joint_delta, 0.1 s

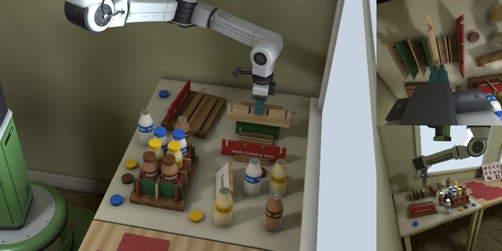R joints -50 72 96 77 -74 -80 -17, 852 63 957, 0 0 -100, -21 -98 0, 5. Torso joints 563. Base. Camera 627 -1355 2029, -1 78 -63, 100 1 0

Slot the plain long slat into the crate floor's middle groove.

R486498500513501493471495 B500500500
